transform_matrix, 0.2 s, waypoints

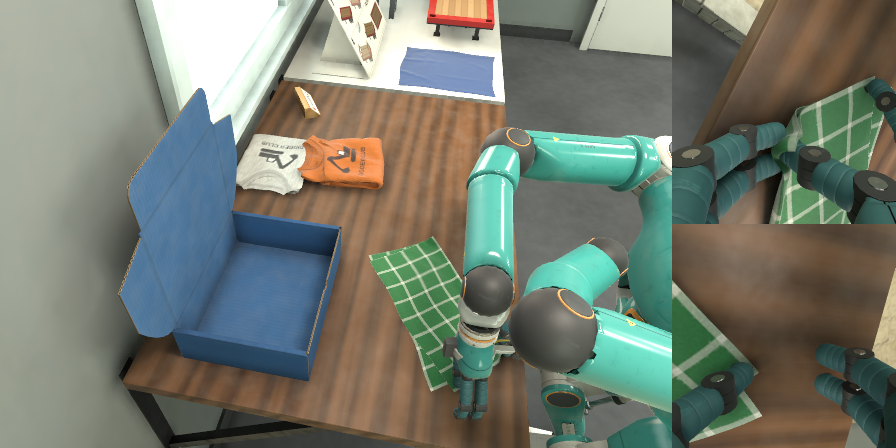R 440 189 23, -3 20 -98, -16 97 20, 42, tips 0 -30 145, 12 30 147, -12 29 147. L 365 78 22, 46 24 -85, 75 40 52, 0, tips 0 5 143, 12 -7 145, -12 -7 145. Base. Camera 594 598 825, 11 -69 -72, -98 -17 1
right matrix: -0.986 -0.162 -0.033 0.440 -0.166 0.965 0.201 0.189 -0.001 0.204 -0.979 0.023; gripper: 0.042; thumb: 0.000 -0.030 0.145; index: 0.012 0.030 0.147; middle: -0.012 0.029 0.147
left matrix: -0.466 0.754 0.462 0.365 0.885 0.397 0.244 0.078 0.000 0.523 -0.853 0.022; gripper: 0.000; thumb: 0.000 0.005 0.143; index: 0.012 -0.007 0.145; middle: -0.012 -0.007 0.145
base: 0.000 0.000 0.000

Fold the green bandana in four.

right matrix: -0.986 -0.163 -0.037 0.440 -0.167 0.964 0.207 0.190 0.002 0.210 -0.978 0.020; gripper: 0.044; thumb: 0.000 -0.032 0.146
left matrix: -0.466 0.755 0.462 0.362 0.885 0.397 0.243 0.077 0.000 0.522 -0.853 0.022; index: 0.012 -0.006 0.145; middle: -0.012 -0.006 0.145
